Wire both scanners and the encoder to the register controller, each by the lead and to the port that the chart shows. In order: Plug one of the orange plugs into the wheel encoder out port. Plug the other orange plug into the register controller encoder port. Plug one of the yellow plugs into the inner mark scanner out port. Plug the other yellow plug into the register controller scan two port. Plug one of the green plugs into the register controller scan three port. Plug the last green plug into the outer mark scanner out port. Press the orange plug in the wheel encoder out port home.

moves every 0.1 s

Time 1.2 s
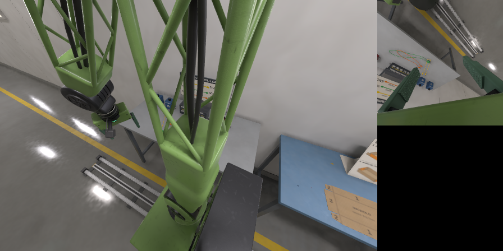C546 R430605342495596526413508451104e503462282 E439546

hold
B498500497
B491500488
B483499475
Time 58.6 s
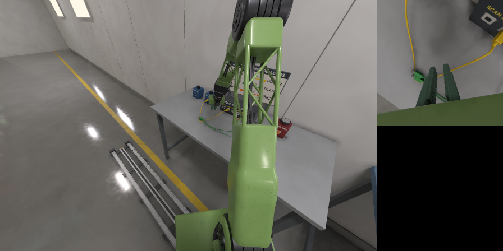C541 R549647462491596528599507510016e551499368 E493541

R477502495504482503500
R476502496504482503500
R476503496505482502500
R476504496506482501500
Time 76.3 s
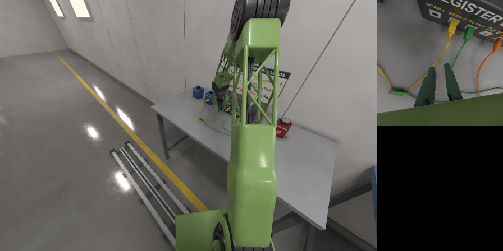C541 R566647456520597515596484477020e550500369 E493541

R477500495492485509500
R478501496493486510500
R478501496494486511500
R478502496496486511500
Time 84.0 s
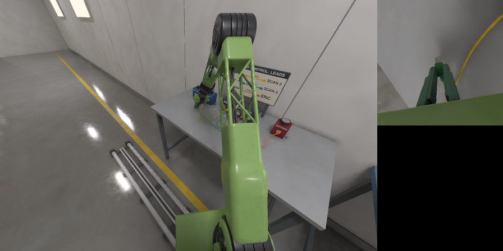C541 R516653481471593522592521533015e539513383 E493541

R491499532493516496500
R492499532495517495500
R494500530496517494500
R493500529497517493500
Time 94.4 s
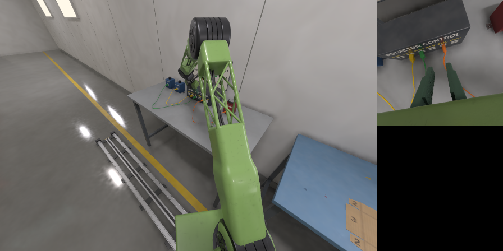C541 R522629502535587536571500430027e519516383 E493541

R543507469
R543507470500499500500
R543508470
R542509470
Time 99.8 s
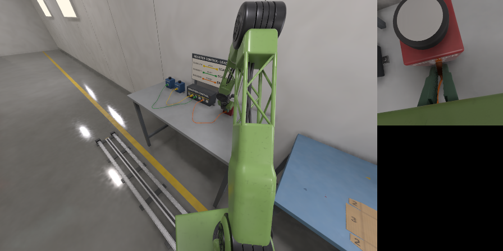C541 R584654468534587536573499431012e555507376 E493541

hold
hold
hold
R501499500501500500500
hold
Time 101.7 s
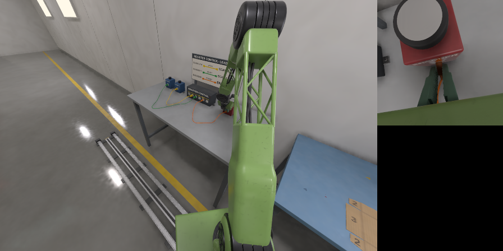C541 R584654468534587537573500432012e555507376 E493541

R501499500
hold
R501499501500500499515
hold
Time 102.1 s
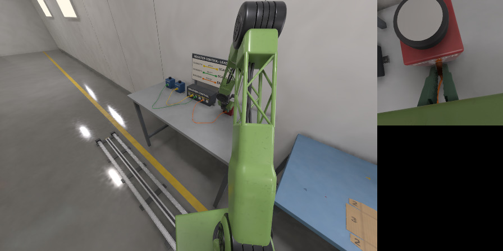C541 R584654468534587536573500432015e555507376 E493541

hold
hold
R499499499
R496491496
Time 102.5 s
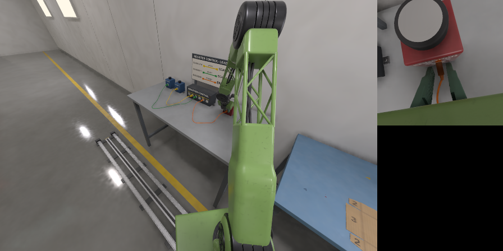C541 R584653468535586536573499432027e555507376 E493541

R493482492
R489475487
R485474484500500500533
R480468480
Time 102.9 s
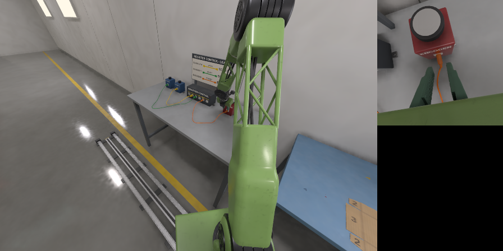C541 R578643462535586537573500432033e552500368 E493541

R477464476
R475463472
R474465472
R479473477
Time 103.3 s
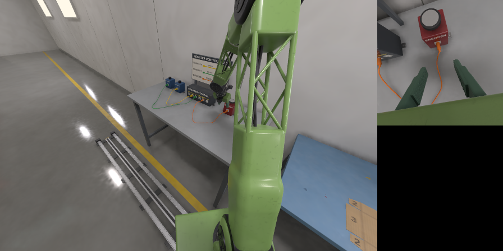C541 R568627451535586537573500432060e546488352 E493541

R486481485
R493492493
hold
R500500500
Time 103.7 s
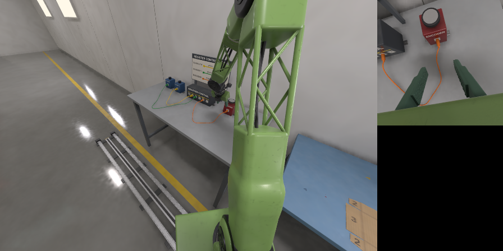C541 R565624448535586537573500432060e544485346 E493541

hold
hold
hold
hold
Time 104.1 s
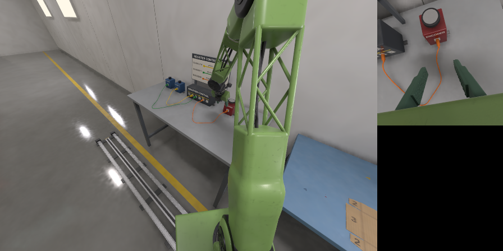C541 R565624448535586536573500432060e544485346 E493541

hold
hold
hold
hold
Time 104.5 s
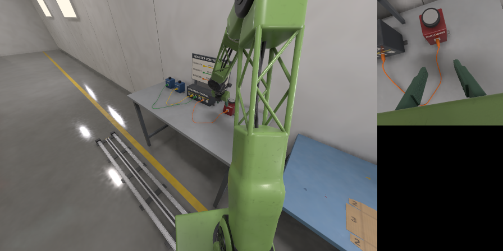C541 R565624448535586536573500432060e544485346 E493541

done
